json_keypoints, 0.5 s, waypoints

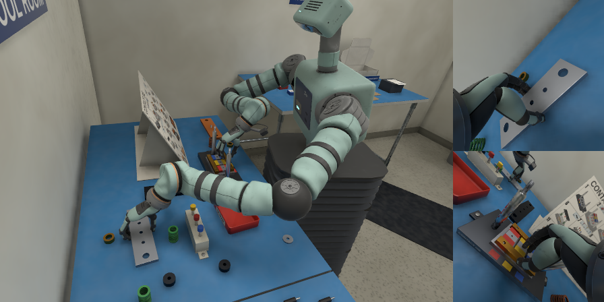R 370 46 67, 3 1 -100, 95 30 4, 21, tips 13 23 104, 18 56 105, 3 57 105. L 625 360 12, 0 0 -100, -94 -34 0, 50, tips 13 -9 105, 19 -71 105, 3 -71 105. Base. Camera 463 889 619, -9 -84 -53, -100 6 7
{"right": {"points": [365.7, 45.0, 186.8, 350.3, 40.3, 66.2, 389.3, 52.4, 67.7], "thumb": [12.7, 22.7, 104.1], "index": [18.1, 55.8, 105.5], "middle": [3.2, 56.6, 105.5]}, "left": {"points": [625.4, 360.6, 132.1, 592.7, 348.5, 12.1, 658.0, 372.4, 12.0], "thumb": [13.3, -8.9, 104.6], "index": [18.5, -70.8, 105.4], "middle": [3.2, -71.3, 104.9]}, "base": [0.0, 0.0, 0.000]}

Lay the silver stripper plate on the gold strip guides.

{"right": {"points": [398.6, -10.3, 292.5, 382.2, -16.1, 172.0, 420.8, -1.7, 173.1], "thumb": [12.8, 22.2, 104.1], "middle": [3.2, 56.7, 105.5]}, "left": {"points": [625.6, 360.8, 132.0, 599.9, 351.2, 12.1, 651.1, 370.0, 12.0], "thumb": [16.8, -48.7, 91.6], "index": [17.5, -43.2, 99.4], "middle": [3.4, -54.8, 101.0]}, "base": [0.1, 0.1, 0.000]}
